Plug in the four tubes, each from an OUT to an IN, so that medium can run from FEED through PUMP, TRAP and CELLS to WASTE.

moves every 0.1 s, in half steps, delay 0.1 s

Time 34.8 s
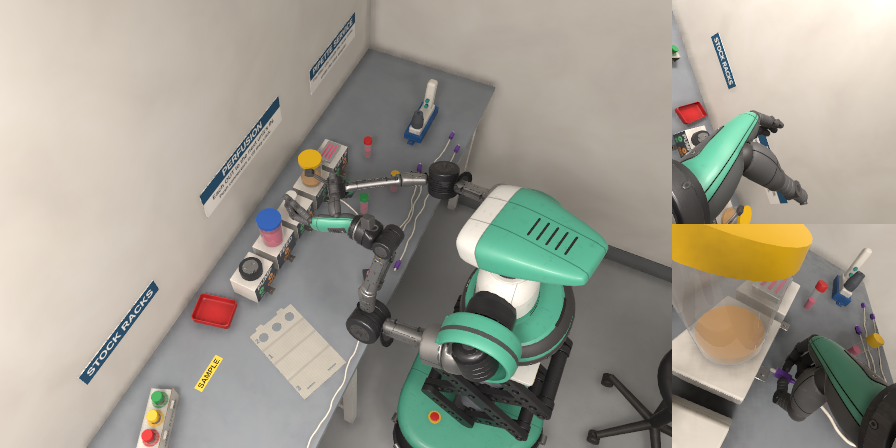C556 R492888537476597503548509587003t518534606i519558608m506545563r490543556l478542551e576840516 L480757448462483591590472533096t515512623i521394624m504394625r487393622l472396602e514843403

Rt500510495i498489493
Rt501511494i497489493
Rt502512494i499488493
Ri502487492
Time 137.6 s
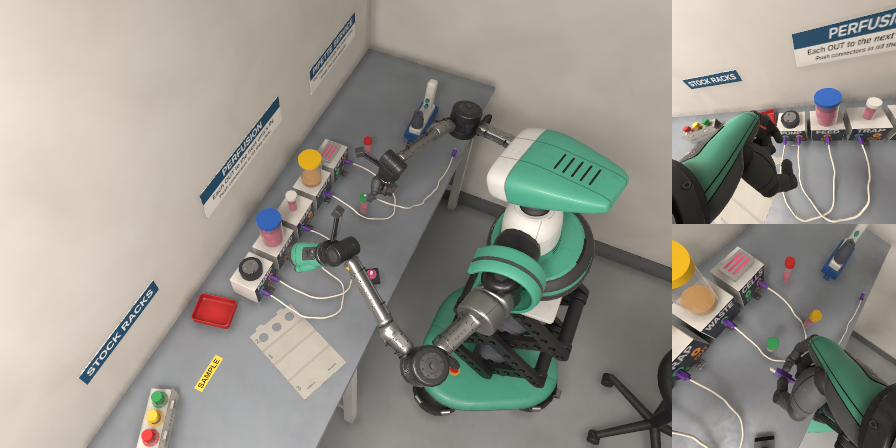C556 R519856513460586468534546582003t518534606i518558608m506545563r490542556l478542551e594819557 L474830446502593537600500494016t517475607i517431608m506456574r490460566l479461560e544820363

R490496520499510498500
R498498506500504500500
hold
hold
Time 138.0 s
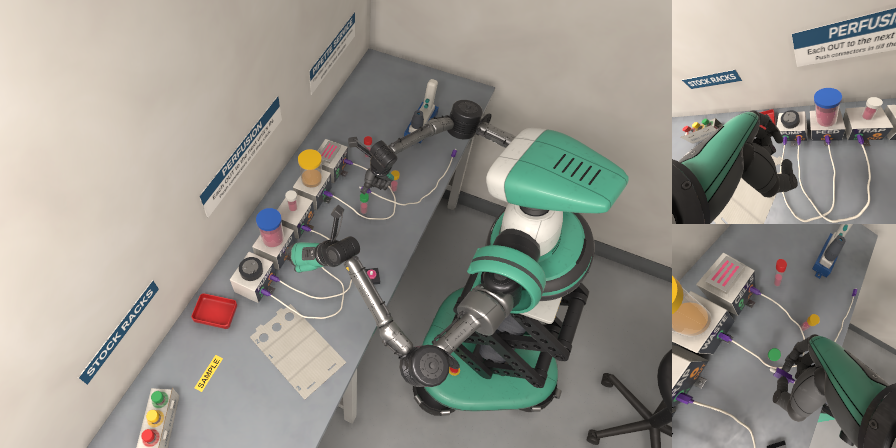C556 R517855518460586470542547578003t518534606i519558608m506545563r490543556l478542551e594818557 L474830446502593537600500494016t517475607i517431608m506456574r490460566l479461560e544820363

R500500500
B503508500
B509521501
B516536501
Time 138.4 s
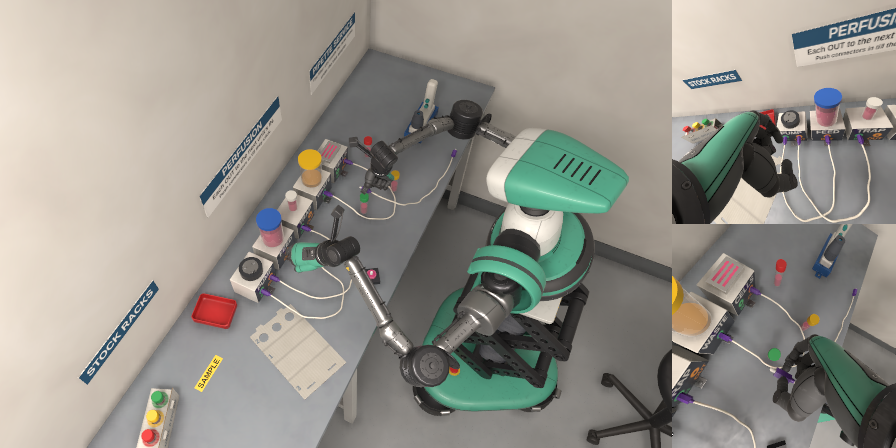C556 R517855518459586470542547578003t518534606i519558608m506545563r490543556l478542551e593819556 L473830446502593537600500494016t517475607i517431608m506456574r490460566l479461560e543820363

R488504490501500498500 L488508490502500499500 B520544502
B520546502
B517539502
B511525501
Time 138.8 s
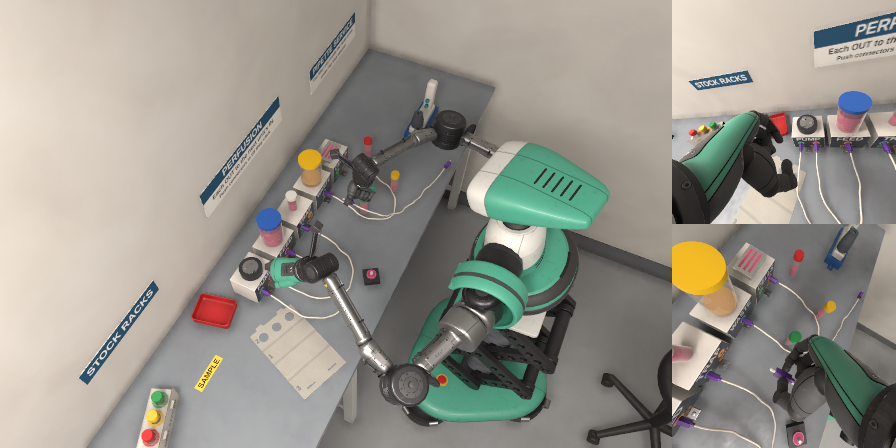C556 R501855506460587470542547578003t518534606i519558608m506545563r490543556l478542551e579819545 L458831433502593538600500494016t517475607i517431608m506456574r490460566l479461560e530820351

B504509501
hold
hold
L502498501
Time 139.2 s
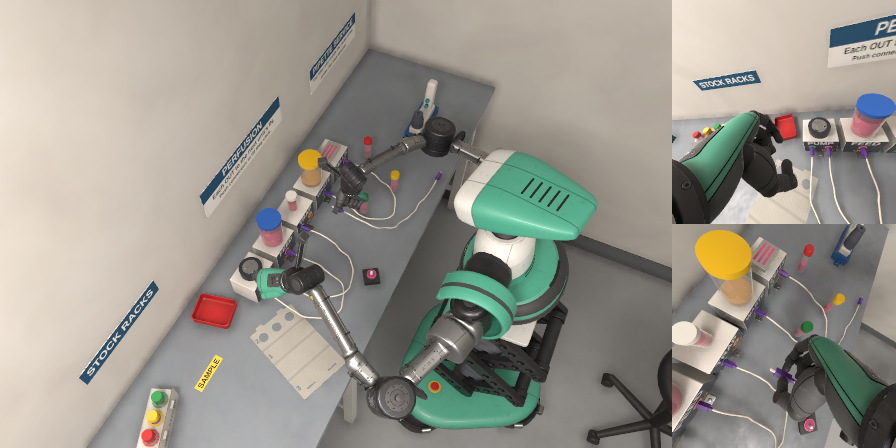C556 R495855501460587470542546578003t518534606i519558608m506545563r490543556l478542551e573819541 L452831428503593538600500494016t517475607i517431608m506456574r490460566l479461560e524820346

hold
hold
hold
hold
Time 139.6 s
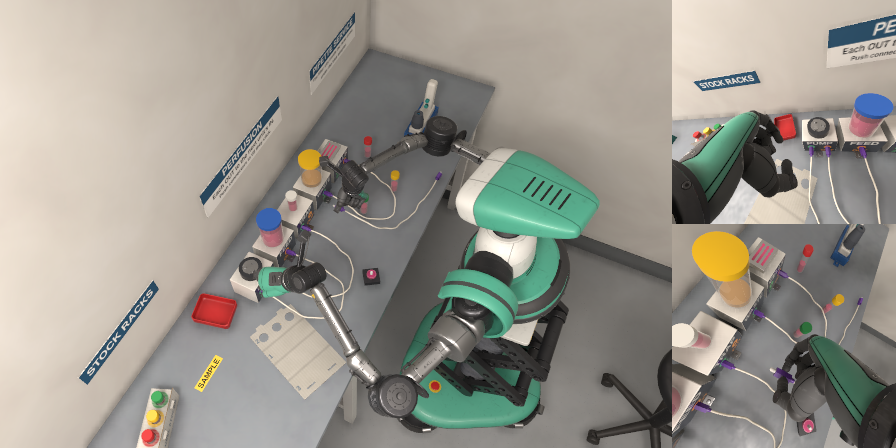C556 R496855501460586470542547578003t518534606i519558608m506545563r490543556l478542551e573819541 L453831429502593538600500495016t517475607i517431608m506456574r490460566l479461560e525820347

hold
hold
R492520506
R486542512
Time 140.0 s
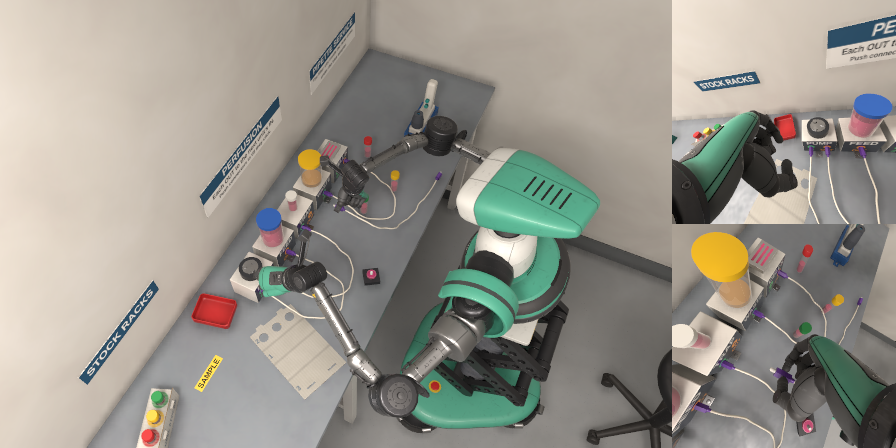C556 R496855502460586469542547578003t518534606i519558608m506545563r490543556l478542551e573819541 L453830429502593537600500495016t517475607i517431608m506456574r490460566l479461560e525820347

R477572520
R474590524
R474602524
R480600519e500538494
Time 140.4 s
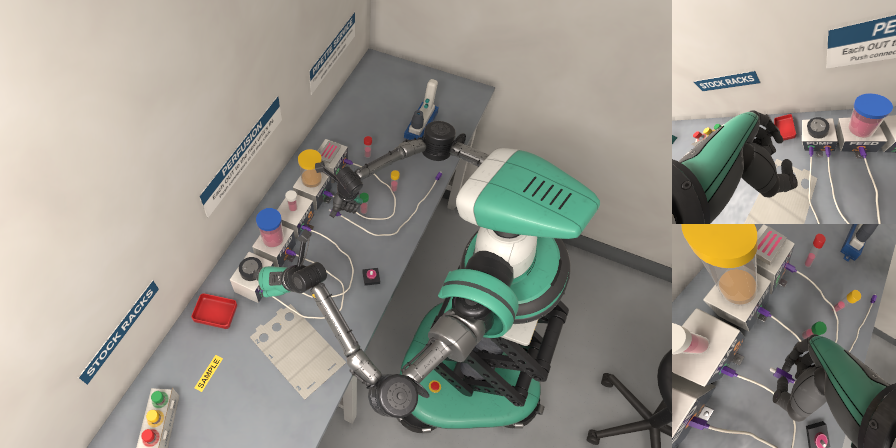C556 R492869505460587469542547578003t518534606i519558608m506545563r490543556l478542551e573825540 L453830429502593537600500495016t517475607i517431608m506456574r490460566l479461560e525820347

R488586511500502500500e500530494
R494562507e500522494
R499532502
hold
